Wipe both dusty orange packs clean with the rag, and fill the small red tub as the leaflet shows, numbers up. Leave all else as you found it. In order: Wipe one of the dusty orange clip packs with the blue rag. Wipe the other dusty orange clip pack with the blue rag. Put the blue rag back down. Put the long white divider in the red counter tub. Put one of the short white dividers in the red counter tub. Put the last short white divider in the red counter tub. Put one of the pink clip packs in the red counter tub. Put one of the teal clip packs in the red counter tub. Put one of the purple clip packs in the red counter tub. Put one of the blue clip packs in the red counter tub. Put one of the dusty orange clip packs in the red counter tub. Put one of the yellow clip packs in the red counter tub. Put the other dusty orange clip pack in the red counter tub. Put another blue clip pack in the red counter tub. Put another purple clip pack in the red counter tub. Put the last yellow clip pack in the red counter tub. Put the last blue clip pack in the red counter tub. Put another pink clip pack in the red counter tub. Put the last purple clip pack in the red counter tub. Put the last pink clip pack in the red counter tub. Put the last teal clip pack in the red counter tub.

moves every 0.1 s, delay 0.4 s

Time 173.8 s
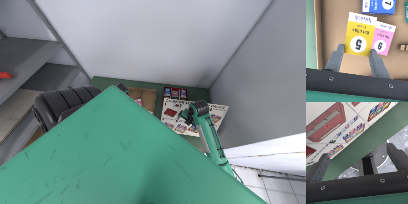C558 R555664308500600500577500436110e583643226 L435683358470595510533501595048e389628283

L543498514497540498500
L542498514497539498500
L542498514497540499500
L542498513497541500500
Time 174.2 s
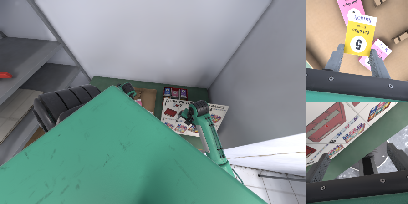C558 R555663308500600500577500436110e583643226 L452683366483596521579501561048e387623298

L542498512497540500500
L541498511497539500500
L541498510498540500500
L541498507498540501500
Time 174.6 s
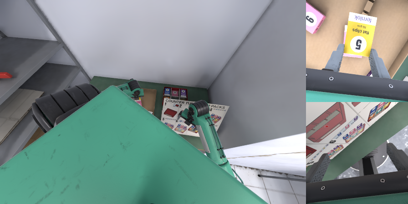C558 R555663308500600500577500436110e583643225 L470683372498598522600501508048e390619313

L541497505498539502500
L541497504498539502500
L541498502498540502500
L540498501499539502500
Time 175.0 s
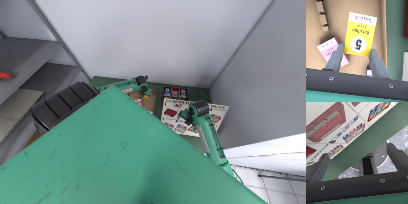C558 R555663307500600500577500436110e582643225 L487682377508598516587500451048e399618328

L541497499500540502500
L541497498500540503500
L540498497500539503500
L541498498501539503500
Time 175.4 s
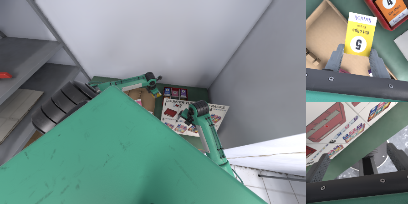C558 R555663307500600500577500436110e582643225 L504682379512599506546500411048e412619338

L541498498501540502500
L541497498501540502500
L540497498502540502500
L541498499503540502500
